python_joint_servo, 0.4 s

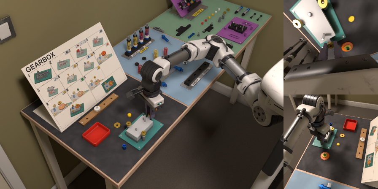R joints 17 96 -77 113 101 -99 13, 583 283 59, 0 0 -100, 100 -10 0, 19. Torso joints 513. Camera -7 815 952, 55 -45 -70, -64 -77 0
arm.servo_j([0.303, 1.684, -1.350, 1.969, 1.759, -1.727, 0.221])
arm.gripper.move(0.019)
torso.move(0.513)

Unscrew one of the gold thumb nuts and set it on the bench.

arm.servo_j([0.300, 1.683, -1.349, 1.964, 1.765, -1.737, -0.683])
arm.gripper.move(0.009)
